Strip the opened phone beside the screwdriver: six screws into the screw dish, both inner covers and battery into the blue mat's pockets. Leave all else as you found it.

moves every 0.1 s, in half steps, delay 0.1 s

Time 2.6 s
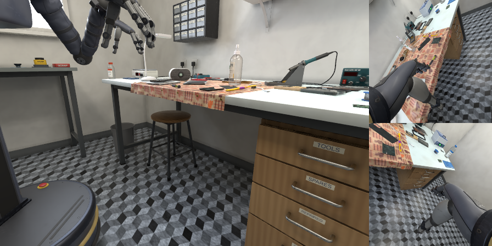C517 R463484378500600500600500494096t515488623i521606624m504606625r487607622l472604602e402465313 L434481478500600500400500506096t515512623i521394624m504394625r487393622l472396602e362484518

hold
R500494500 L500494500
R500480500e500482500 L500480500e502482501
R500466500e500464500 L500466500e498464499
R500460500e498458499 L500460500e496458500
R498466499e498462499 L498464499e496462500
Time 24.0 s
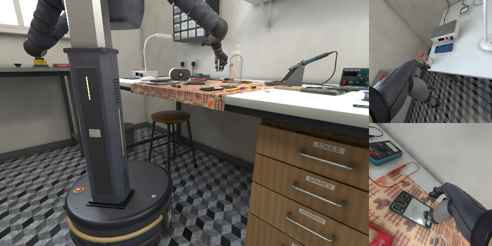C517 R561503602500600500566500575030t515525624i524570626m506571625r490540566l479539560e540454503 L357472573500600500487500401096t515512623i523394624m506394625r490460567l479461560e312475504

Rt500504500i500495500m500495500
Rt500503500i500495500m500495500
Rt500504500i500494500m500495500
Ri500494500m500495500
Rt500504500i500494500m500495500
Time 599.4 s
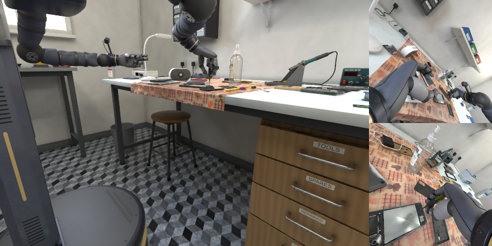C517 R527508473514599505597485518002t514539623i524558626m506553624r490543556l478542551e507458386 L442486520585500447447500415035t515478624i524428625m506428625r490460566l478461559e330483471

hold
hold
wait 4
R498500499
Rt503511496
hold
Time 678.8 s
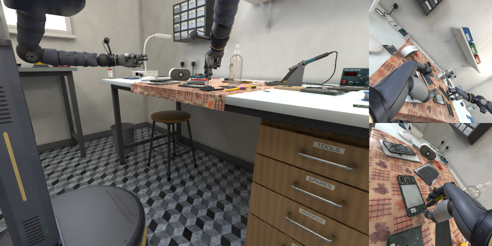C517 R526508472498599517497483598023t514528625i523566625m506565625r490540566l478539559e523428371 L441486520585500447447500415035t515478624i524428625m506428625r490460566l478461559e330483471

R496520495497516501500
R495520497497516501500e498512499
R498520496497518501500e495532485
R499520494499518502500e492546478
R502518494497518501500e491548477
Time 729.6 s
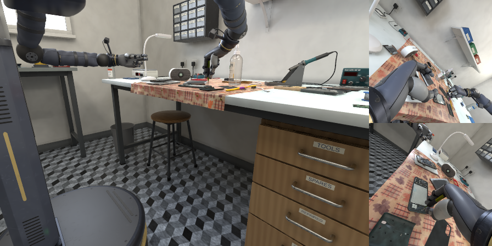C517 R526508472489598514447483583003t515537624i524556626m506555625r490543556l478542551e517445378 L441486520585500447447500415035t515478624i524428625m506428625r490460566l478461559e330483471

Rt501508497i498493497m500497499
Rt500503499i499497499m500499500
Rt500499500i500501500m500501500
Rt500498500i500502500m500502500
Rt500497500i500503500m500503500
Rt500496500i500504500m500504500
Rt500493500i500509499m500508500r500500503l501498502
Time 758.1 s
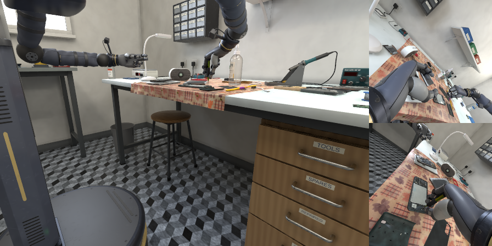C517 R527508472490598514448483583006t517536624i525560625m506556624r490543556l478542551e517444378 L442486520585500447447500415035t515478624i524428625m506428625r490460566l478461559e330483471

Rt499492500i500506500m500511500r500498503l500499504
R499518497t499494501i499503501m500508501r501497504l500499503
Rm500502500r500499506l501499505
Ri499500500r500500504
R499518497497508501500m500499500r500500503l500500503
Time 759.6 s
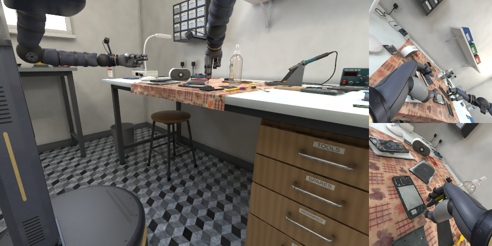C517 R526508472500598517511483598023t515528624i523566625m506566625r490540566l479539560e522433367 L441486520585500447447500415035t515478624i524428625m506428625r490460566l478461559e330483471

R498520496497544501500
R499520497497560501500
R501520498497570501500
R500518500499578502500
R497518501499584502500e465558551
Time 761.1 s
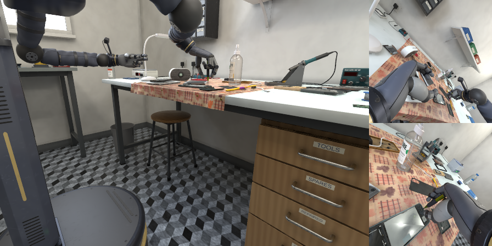C517 R525508473518598501598482490023t515528624i523566625m506566625r490540566l479539560e500464394 L441486519585500447447500415035t515478624i524428625m506428625r490460566l478461559e330483471

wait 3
Rt500505500i500496500m500495500
hold
Rt500505500i500496500m500495500
Rt500505500i500496500m500495500
Rt500504500i500496500m500495500
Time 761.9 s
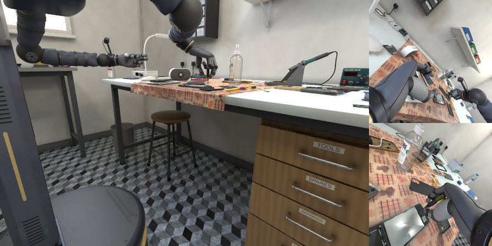C517 R525508473518598501598482490013t515533624i523562625m506561625r490540566l479539560e500464394 L441486520585500447447500415035t515478624i524428625m506428625r490460566l478461559e330483471

Rt500504500i500496500m500496500
Rt500501500i500499500m501500500
Rt500508497i499497499m500498498r500500499l500501499
Rt501515494i499494497m500494496r500500497l501500497
Rt502519492i498491496m499491495
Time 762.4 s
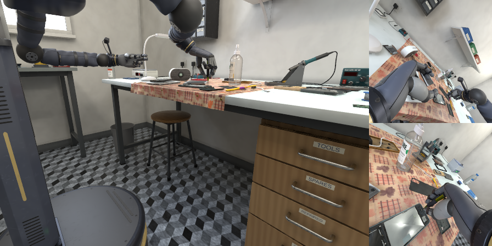C517 R525508473518598501598482490006t515537624i523559625m506557625r490540565l478539559e500464394 L441486520585500447447500415035t515478624i524428625m506428625r490460566l478461559e330483471

R501518498498498503500m499493497r500500497l501500497
R501516498498494503500r500500497l501500497
R502516497499488502500i499491497
R502518497499482502500r500500497l500500498
R503518495499476502500l500500498
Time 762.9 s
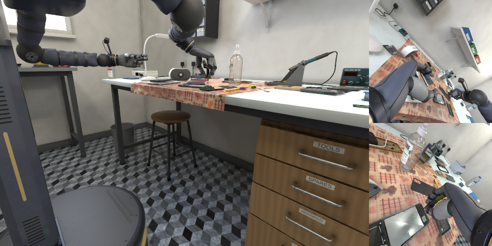C517 R525508473517598502598483497003t515538624i524558625m505554623r490540561l479539555e500464393 L441486520585500447447500415035t515478624i524428625m506428625r490460566l478461559e330483471

R502518494497472501500r500501497l500500498
R502518494497470501500
R503518495499466502500m501496499l500501498e522490459
R503518495499462502500t500517493r499501498
R503518495499458502500
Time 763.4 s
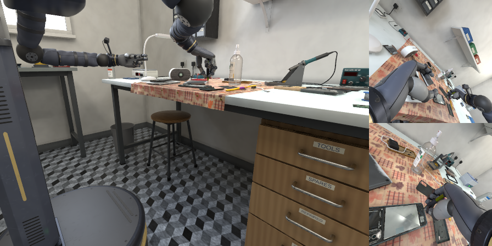C517 R525508473516598507595482525002t517538624i524558625m506553623r490541557l479540552e505462384 L441486520585500447447500415035t515478624i524428625m506428625r490460566l478461559e330483471

R503518495499456502500
R503518495499458502500m500498499r500502499l500501500
R502518497499458502500
R503518495499456502500e518476461
R503516495499456502500i497490496m500496498l500501500e517472466
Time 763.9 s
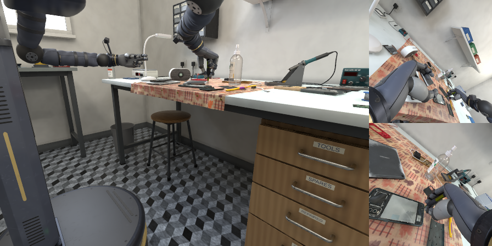C517 R525508472513598513578482560002t516539623i524558625m506554624r490543556l478541551e510458372 L441486520585500447447500415035t515478624i524428625m506428625r490460566l478461559e330483471

R502516497499458502500e514474471
R502516497499458502500
R502516497497458501500
R502516497496456502500
R502516497498456503500
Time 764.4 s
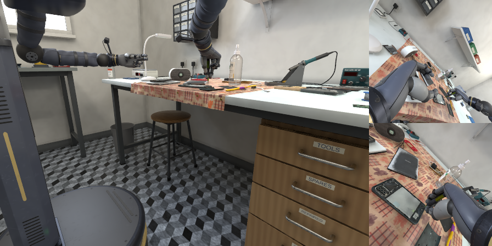C517 R525508472507598516547483586002t516539623i523559625m506553624r490543556l478542551e515449365 L442486519585500447447500415035t515478624i524428625m506428625r490460566l478461559e330483471

R502516497499458502500
R500516496499458502500
R499516497498458503500t499516494i498488496m500498499
R501516498498462503500
R502516497497466501500e505488518
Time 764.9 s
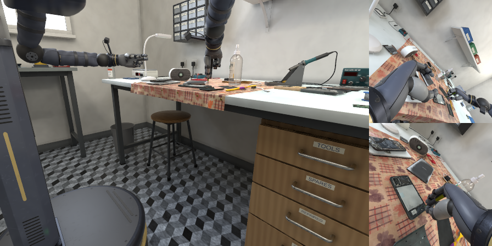C517 R526508472500598517510483598002t516539623i523559625m506553623r490543556l478542551e520437366 L442486519585500447447500415035t515478624i524428625m506428625r490460566l478461559e330483471

R501516498497464501500e491530503
R501516498499462502500e485546505
R501516498499460502500
R499516497499460502500
R498516499497464501500
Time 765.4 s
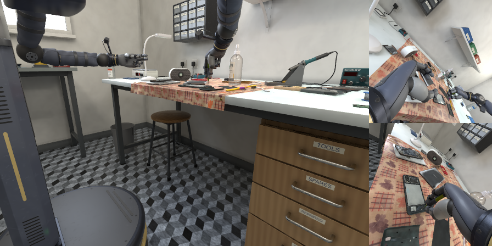C517 R527508472495599516477483596002t515540623i524559625m506554624r490543556l478542551e519440369 L442486519585500447447500415035t515478624i524428625m506428625r490460566l478461559e330483471

R498516499497468501500
R498516499499470502500
R498516499499474502500
R497516498497480501500i498487495
R497516498497484501500
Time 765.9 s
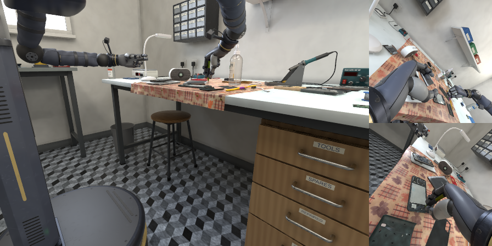C517 R527508472491598515452483586002t515540623i524559625m506554624r490543556l478542551e517444375 L442486519585500447447500415035t515478624i524428625m506428625r490460566l478461559e330483471

hold
hold
hold
Rt500510497i498493498m500498500
Rt500502500i500499500m500499500
Rt500499500i500501500m500501500
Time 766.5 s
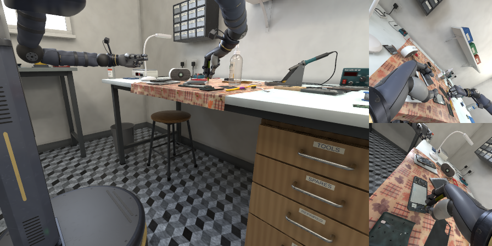C517 R527508472490598514448483584002t515539624i524559625m506554624r490543556l478542551e517444378 L442486520585500447447500415035t515478624i524428625m506428625r490460566l478461559e330483471

Rt500498500i500502500m500503500
Rt500497500i500503500m500505500
Rt500493500i500506500m500509501r500499501l500499501
Rt500492500i499506499m501512501r500499502l500500503
Ri499503500m501510501r500498506l500499504
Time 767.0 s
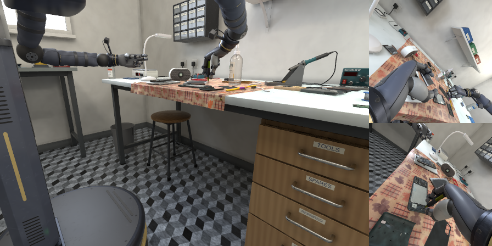C517 R527508472490598514448483584014t515534624i525564626m506561624r490543556l478541552e517444378 L442486520585500447447500415035t515478624i524428625m506428625r490460566l478461559e330483471

Rt500496500m500504501r500499504
Rr500498506l501498505
R499514497497506501500m500498500r500499505l501498503
R499516497497524501500l501499503
R498516496497540501500r500500502
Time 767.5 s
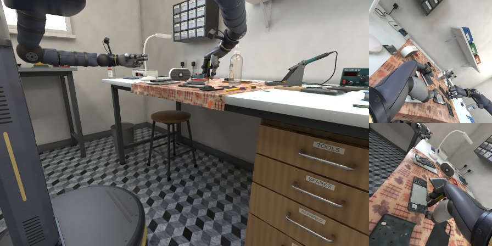C517 R527508472490599514452483586022t514528624i524566626m506566625r490540564l478539558e517444377 L442486520585500447447500415035t515478624i524428625m506428625r490460566l478461559e330483471

R497516493497548501500r500500501l501500501e512480460
R496516495498550499500e514466466
R498516496498548499500l500500501e515460481
R497516498499542502500e513458494
R496516495499536502500e508474498
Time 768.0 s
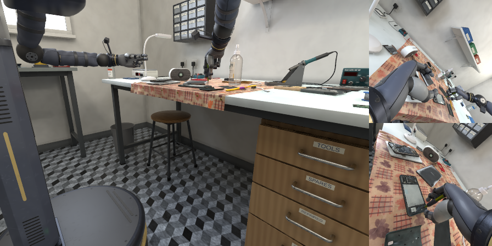C517 R526508472498599517493483598022t514528624i524566626m506566625r490540566l479539559e520437368 L442486519585500447447500415035t515478624i524428625m506428625r490460566l478461559e330483471

R496516495499532502500e500500493
R495516497499532502500e490534486
R497516498497534501500e480558483
R497516498497546501500e469580482
R498516499497562501500e460590491
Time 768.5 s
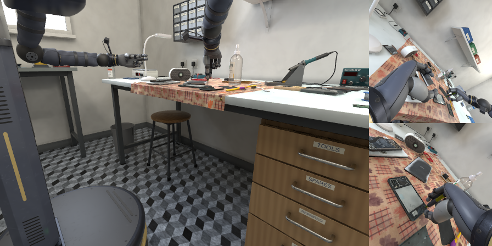C517 R525508472502598517525483595022t514528624i524566626m506566625r490540566l478539560e520439365 L442486519585500447447500415035t515478624i524428625m506428625r490460566l478461559e330483471

R501516498497572501500
R500516500498580499500
R499516502498584499500
R496516502499584502500e459552571
R498516503499584502500e459542583
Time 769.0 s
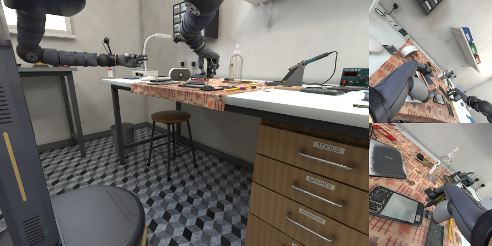C517 R525508472513598512581483556022t514528624i524566626m506566625r490540566l478539560e509459370 L442486520585500447447500415035t515478624i524428625m506428625r490460566l478461559e330483471

R498516503497584501500e455536592
R496516502497576501500e455526588
R499516502497560501500
R500516500497540501500
R499516497497518501500
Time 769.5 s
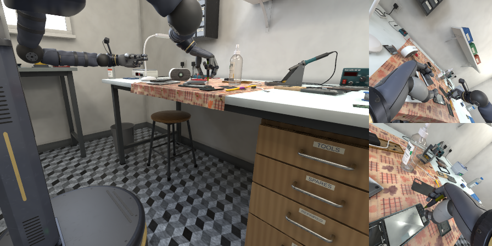C517 R525508474517598503598483495022t514528624i524566626m506566625r490540566l478539560e499466391 L441486520585500447447500415035t515478624i524428625m506428625r490460566l478461559e330483471

hold
hold
hold
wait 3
Rt501503501i500494500m500496501
hold
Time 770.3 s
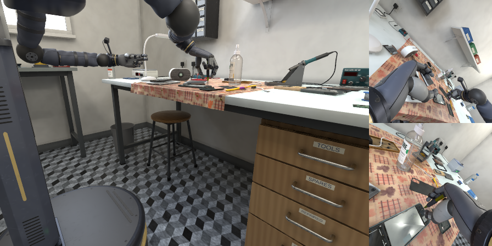C517 R525508473518598501598483490022t514528624i524565626m506565625r490540566l478539560e498467394 L441486520585500447447500415035t515478624i524428625m506428625r490460566l478461559e330483471

Rt500504500i500494500m500495500
Rt500505500i500494500m500494500
Rt500505500m500494500
Rt500505500i500499499m500496500
Rt500502499i499496499m500499499
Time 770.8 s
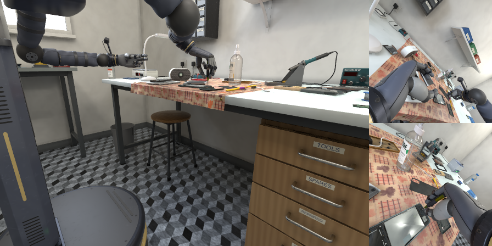C517 R525508473518598501598482490008t515535625i524558626m506557626r490540566l478539560e498467394 L442486520585500447447500415035t515478624i524428625m506428625r490460566l478461559e330483471

Rt501506498i499494498m500497498r500500499l501500499
Rt501510496i498491497m499495497r500500497l501500497
Rt501515494i498489496m499493496
Rr500500497l501500497
Rt502514495i498489496m500495498r500500497l501500497
Rt502514495i497489496m500497499
Rr500500497l500500498
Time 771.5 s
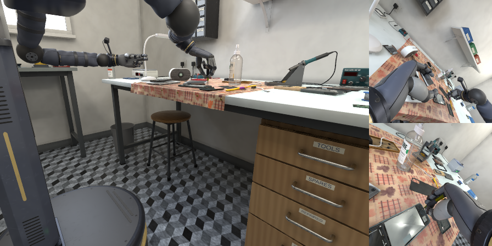C517 R525508473518598501598482490002t515538623i525556626m506553623r490540561l479539555e498467394 L441486520585500447447500415035t515478624i524428625m506428625r490460566l478461559e330483471

Ri497489496r500500497l500500498
R501512498
R500510500
R500506500t502515495i497488496m500498500r500501498l500501499
R500502500
R500500500
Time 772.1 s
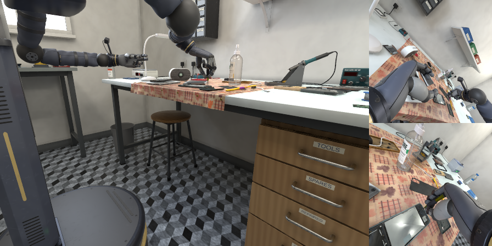C517 R525508473517598501598483490002t515538623i525557626m506553624r491540558l479539553e498466394 L442486520585500447447500415035t515478624i524428625m506428625r490460566l478461559e330483471

R500500500t502514495r499501499l500501499
R500498500t502511496i497490496m500498499
R500496500t501505498i498492497m501501500r499501499l500501499
R500494500t501504499i498493498m501502501r500502500l500501500
R500494500r500501501
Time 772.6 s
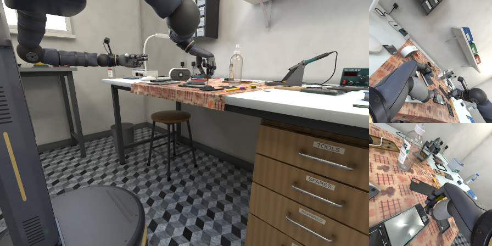C517 R525508473517599501598483490003t515537624i524556626m506553624r490541556l478541551e498466395 L442486520585500447447500415035t515478624i524428625m506428625r490460566l478461559e330483471

Rt501507498i498492497l501500501
Rt501506498
Rt501505499i498493498r500500501
Ri498494498l500499501
Rt502505499r500500501
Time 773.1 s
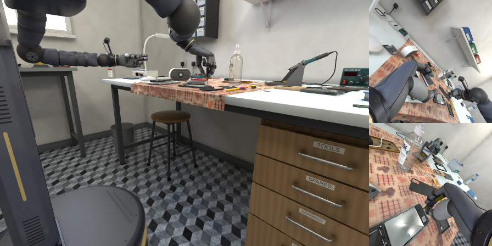C517 R525507474517599501598483490004t514536624i524556626m506554625r490542558l479541552e498466395 L442486520585500447447500415035t515478624i524428625m506428625r490460566l478461559e330483471

Rt502504499l500499501
Ri499494498r500499502l501500501
Rl501500502
Rt501503499i499495498r500499502
Rt501502499
